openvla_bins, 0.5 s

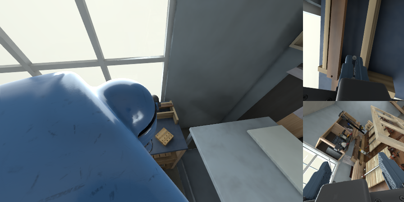R 482 557 -409, 40 67 -63, -67 68 30, 94. L 50 69 959, 15 35 92, 8 93 -37, 7. Base. Head 62 46. Camera 1762, 0 -69 -72

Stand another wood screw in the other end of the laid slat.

128 128 128 128 128 128 255 57 99 167 95 164 88 22 128 128 128 128 128
